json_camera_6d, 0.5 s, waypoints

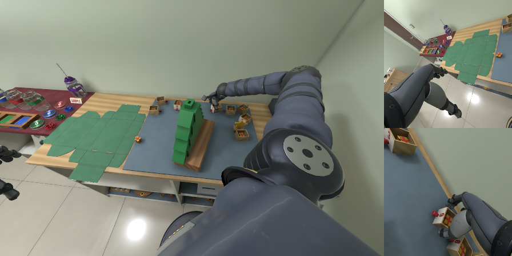R 151 -147 867, 17 60 78, -28 -73 62, 62, tips 15 8 125, 24 85 126, 6 86 125, -9 40 66, -21 39 59. L -407 102 289, 0 64 77, 67 57 -48, 96, tips 15 12 123, 21 -106 124, 4 -106 125, -13 -107 122, -28 -104 102. Base. Head -42 50. Camera 618, 0 -64 -77
{"right": {"position": [0.151, -0.147, 0.867], "rotation": [-0.946, 0.321, -0.043, -0.277, -0.735, 0.619], "gripper": 0.062, "thumb": [0.015, 0.008, 0.125], "index": [0.024, 0.085, 0.126], "middle": [0.006, 0.086, 0.125], "ring": [-0.009, 0.040, 0.066], "little": [-0.021, 0.039, 0.059]}, "left": {"position": [-0.407, 0.102, 0.289], "rotation": [0.744, -0.511, 0.429, 0.668, 0.569, -0.480], "gripper": 0.096, "thumb": [0.015, 0.012, 0.123], "index": [0.021, -0.106, 0.124], "middle": [0.004, -0.106, 0.125], "ring": [-0.013, -0.107, 0.122], "little": [-0.028, -0.104, 0.102]}, "base": [0.000, 0.000, 0.000], "head": [-0.730, 0.871]}

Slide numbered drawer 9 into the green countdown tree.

{"right": {"position": [0.151, -0.143, 0.871], "rotation": [-0.946, 0.321, -0.042, -0.277, -0.736, 0.618], "gripper": 0.059, "thumb": [0.015, 0.012, 0.125], "index": [0.024, 0.081, 0.126], "middle": [0.006, 0.082, 0.125], "ring": [-0.010, 0.040, 0.065], "little": [-0.021, 0.040, 0.058]}, "left": {"position": [-0.407, 0.102, 0.288], "rotation": [0.744, -0.512, 0.429, 0.668, 0.569, -0.480], "gripper": 0.096, "thumb": [0.015, 0.012, 0.123], "index": [0.021, -0.106, 0.124], "middle": [0.004, -0.106, 0.125], "ring": [-0.013, -0.107, 0.122], "little": [-0.028, -0.104, 0.102]}, "base": [0.000, 0.000, 0.000], "head": [-0.730, 0.871]}
